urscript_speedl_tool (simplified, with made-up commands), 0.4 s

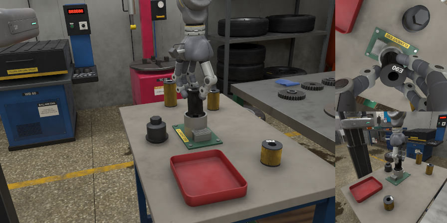R 77 272 834, 1 100 0, -64 0 77, 43, tips 0 -31 175, 30 18 176, 0 35 179, -30 17 176. Camera 429, -2 38 93, 100 5 0

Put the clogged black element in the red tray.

speedl(in_tool([0.000, -0.001, -0.041, 0.00, 0.00, 0.00]), a=5)
rq_move(209)
set_thumb([0.000, -0.016, 0.008])
set_index([0.000, 0.008, 0.006])
set_middle([0.000, 0.000, 0.000])
set_ring([0.000, 0.005, 0.003])
